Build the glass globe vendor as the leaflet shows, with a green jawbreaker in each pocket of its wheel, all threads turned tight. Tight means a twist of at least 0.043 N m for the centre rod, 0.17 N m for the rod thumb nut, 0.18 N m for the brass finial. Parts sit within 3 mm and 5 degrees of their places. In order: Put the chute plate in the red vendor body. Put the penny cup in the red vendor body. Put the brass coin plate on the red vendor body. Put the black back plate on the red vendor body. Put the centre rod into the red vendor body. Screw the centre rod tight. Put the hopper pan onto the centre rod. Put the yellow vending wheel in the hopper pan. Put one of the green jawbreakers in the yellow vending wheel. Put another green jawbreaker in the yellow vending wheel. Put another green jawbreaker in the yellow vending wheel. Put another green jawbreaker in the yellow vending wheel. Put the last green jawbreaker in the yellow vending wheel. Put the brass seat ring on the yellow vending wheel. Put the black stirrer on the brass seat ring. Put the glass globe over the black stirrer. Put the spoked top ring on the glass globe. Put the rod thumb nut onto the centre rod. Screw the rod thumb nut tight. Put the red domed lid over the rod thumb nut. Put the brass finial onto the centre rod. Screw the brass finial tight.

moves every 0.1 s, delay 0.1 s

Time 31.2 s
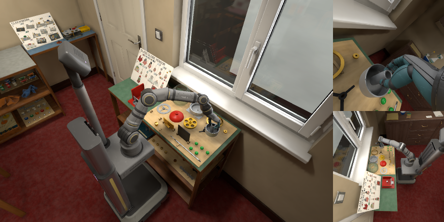C547 R574740438500600500580500440020t513523604i520556605m505555605e474683442

hold
R499496501
hold
hold
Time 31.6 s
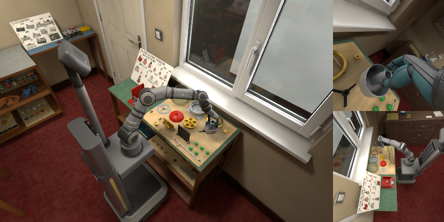C547 R573737440500600500580500440020t513523604i520556605m505555605e473683442

B500501500
B498507500
B494519500
B491533500
B488545500
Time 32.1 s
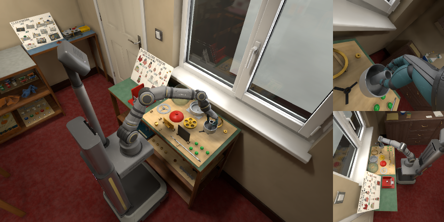C547 R569738442500600500580500440020t513523604i520556605m505555605e466683446

B485553500
B484557500
B484557500
B485554500
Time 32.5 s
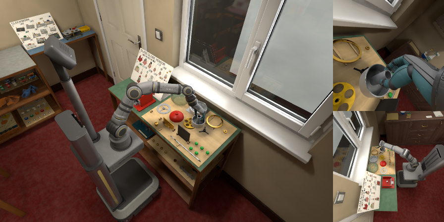C547 R545737457500600500580500440020t513523604i520556605m505555605e445683459

B487547500
B489537500
B493525500
B497512500
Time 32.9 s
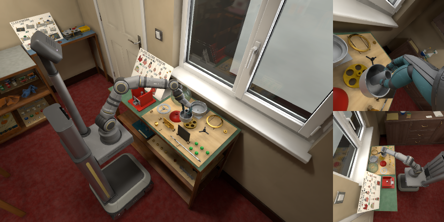C547 R531737465500600500580500440020t513523604i520556605m505555605e430683468

hold
hold
hold
hold
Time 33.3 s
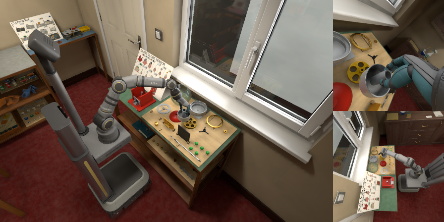C547 R530737466500600500580500440020t513523604i520556605m505555605e429683469

R495495508
R488490517
R477481534500499500500
R467474548
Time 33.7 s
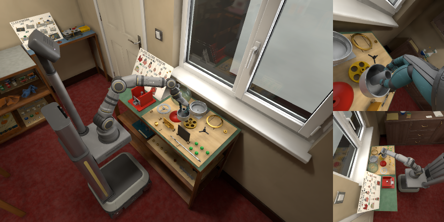C547 R528736469500600500580500440020t513523604i520556605m505555605e427682469

R458468558500498500500
R453467562500497500500
R450467563500496500500
R449469564500495501500
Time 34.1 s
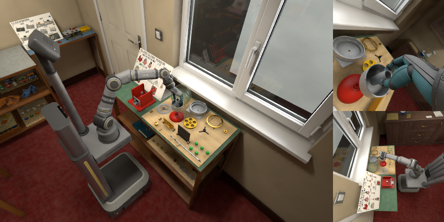C547 R515726487501600500581499442020t513523604i520556605m505555605e418678470

R448473565500492501500
R447479566499488501500
R445485567499484501500
R444489566499481500500
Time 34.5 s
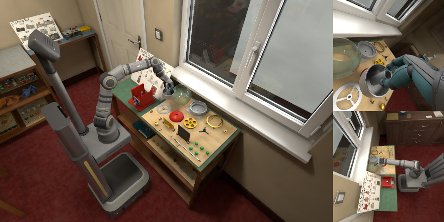C547 R499718508500600499587499450020t513523604i520556605m505555605e411677471

R440492562500479500500
R435494556500479500500
R430502547500481501500
R428511537500483501500
